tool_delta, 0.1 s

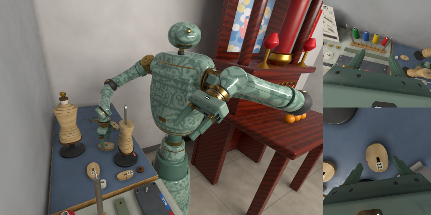R -293 641 831, 0 100 1, 6 -1 100, 86. L 88 247 405, -66 65 -39, -52 -1 86, 67. Base. Camera 1485, 3 42 91, 100 -8 0

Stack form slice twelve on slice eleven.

R500502523500500500500 L500500500 B500500500
